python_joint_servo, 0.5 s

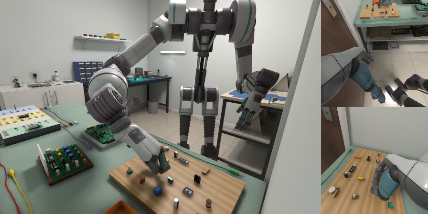R joints 48 39 -48 70 91 -61 -33, 708 -228 33, -25 23 -94, 68 73 0, 0, tips 24 45 133, 27 70 135, 9 56 78. L joints -22 19 5 138 38 -91 10, 256 187 50, -40 -26 -88, -91 25 34, 119, tips 21 14 152, 30 -130 154, 6 -130 154. Torso joints 569. Base. Camera 1132 -182 376, -95 -8 -31, -9 100 2
right.servo_j([0.839, 0.686, -0.841, 1.225, 1.591, -1.058, -0.572])
right.gripper.move(0.000)
right.move_thumb(0.024, 0.045, 0.133)
right.move_index(0.027, 0.070, 0.135)
right.move_middle(0.009, 0.056, 0.078)
left.servo_j([-0.377, 0.326, 0.081, 2.417, 0.655, -1.591, 0.170])
left.gripper.move(0.119)
left.move_thumb(0.021, 0.014, 0.152)
left.move_index(0.030, -0.130, 0.154)
left.move_middle(0.006, -0.130, 0.154)
torso.move(0.569)
base.move(0.000, 0.000, 0.000)

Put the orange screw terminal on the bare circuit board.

right.servo_j([0.643, 0.940, -0.788, 1.605, 1.369, -0.789, 0.015])
right.move_thumb(0.025, 0.056, 0.128)
right.move_index(0.029, 0.060, 0.130)
left.move_thumb(0.021, 0.013, 0.152)
